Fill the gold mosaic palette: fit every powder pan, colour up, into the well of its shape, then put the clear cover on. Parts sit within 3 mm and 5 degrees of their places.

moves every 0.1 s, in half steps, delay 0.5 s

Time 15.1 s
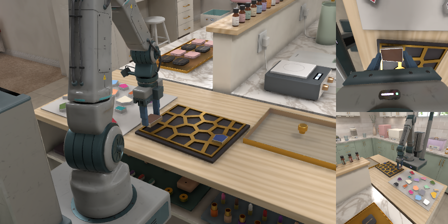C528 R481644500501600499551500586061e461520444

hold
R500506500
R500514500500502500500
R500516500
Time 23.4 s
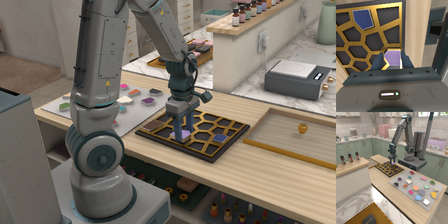C528 R507646477500600499440500420049e474519432

hold
R500500500
R500500500500500500510
R500500500500500500504
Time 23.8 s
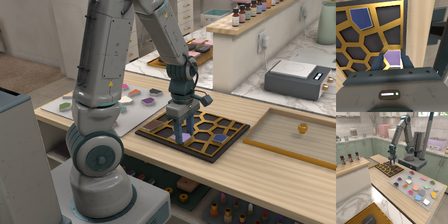C528 R507649477500600499440499420049e477520433

R500498500
R500486500
R496472501500500500506
R484470509
R464478520
R439486536500496500500
R415490549
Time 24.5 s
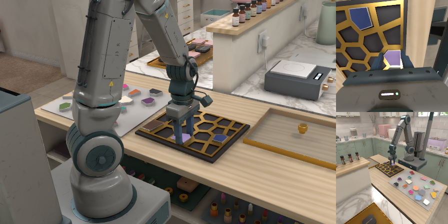C528 R507649477500600499440499420052e477520433

R400494559500494500500
R393498562500494500504
R391500564500494503500
R389500563500494503500
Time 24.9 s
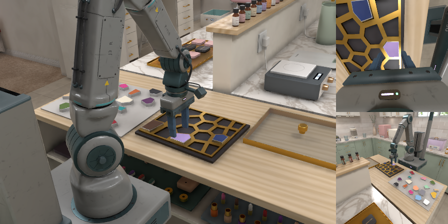C528 R499643482500600499441500420055e469518431

R389500563501494502500
R389500563501494502503
R391500564500494500500
R391500564500494500500
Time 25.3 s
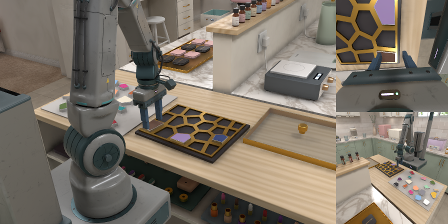C528 R480642494501600499444500417059e467519435

R390500565501496502500
R391500564501496502503
R394504561501494502500
R399508557501494502500
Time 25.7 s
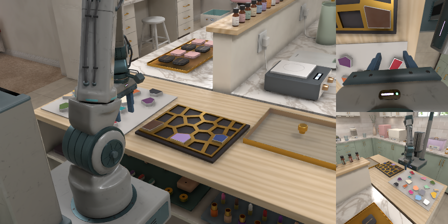C528 R456642508501600499447499415062e467521445

R415512549500496500500
R435516537500496500500
R457514526
R476510515
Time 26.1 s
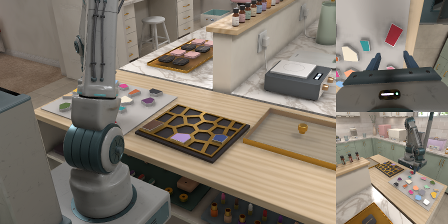C528 R432642522501600499451499413065e463527460

R490506506501500502500
hold
hold
hold
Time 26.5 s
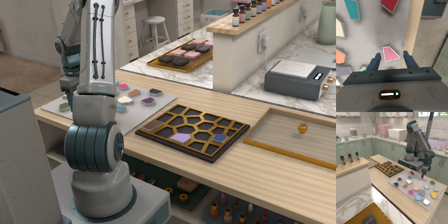C528 R415646532501600498454499411065e457534474

R500508500
R500518500
R500520500
R500516500
R500510500
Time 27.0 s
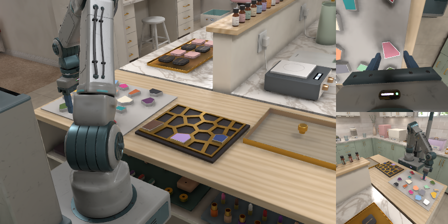C528 R413647533501600499454499411065e455536477

R500506500500500500460
R500502500500500500460
R500500500500500500460
R500500500500500500490
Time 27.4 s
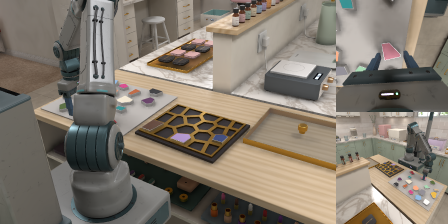C528 R413650534501600499454499411065e455538478

R500498500500500500490
R500484500500500500490
R504470499
R519466497
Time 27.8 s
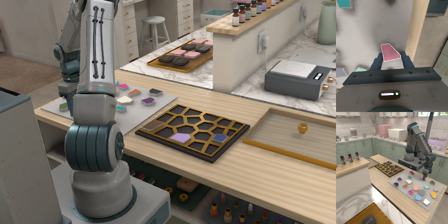C528 R413651534501600499454499411051e455538479

R537470494500502500500
R567478493
R592486490500504500500
R607492487500506500500
R615496486499506498500
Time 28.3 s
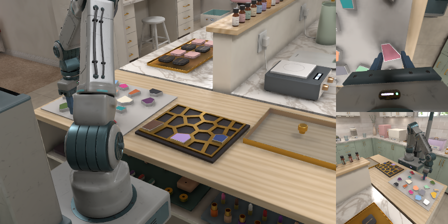C528 R413648534501600499454499411051e455537477

R619498485499506498500
R619500485500506500500
R617500487500506500500
R617500487499506498500
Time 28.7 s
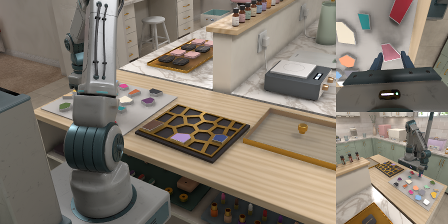C528 R426643532500600499452499412051e462532470

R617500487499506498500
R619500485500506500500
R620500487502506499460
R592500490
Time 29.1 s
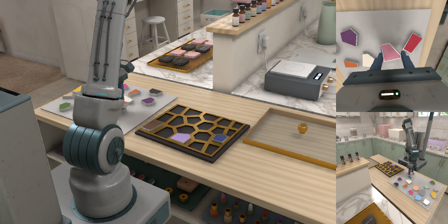C528 R452643529500600499448499415051e471529463

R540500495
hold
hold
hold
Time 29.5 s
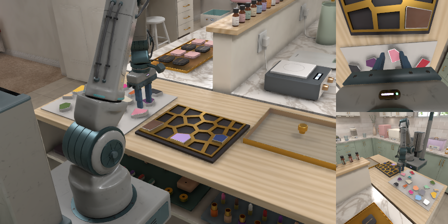C528 R478643525500600498444499417041e479529457

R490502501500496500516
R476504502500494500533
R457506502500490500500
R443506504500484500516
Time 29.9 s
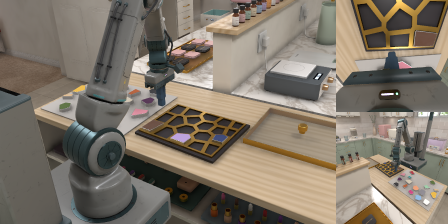C528 R490643524501600499443499418000e483529455

R436508505500482500500
R436510505500482500517
R446508504500484500500
R456506504500488500500
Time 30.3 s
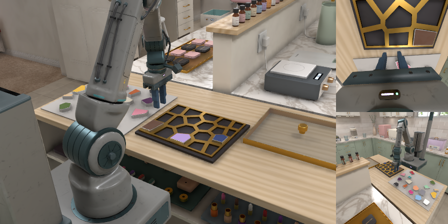C528 R487643524501600499445499416033e483529456

R470504502498492501500
R483502501
R493500501501498502500
hold
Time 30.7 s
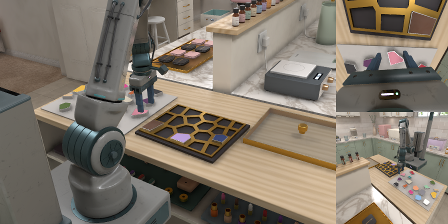C528 R474645525501600499456499410066e479529459

hold
hold
R502510499
R502520499
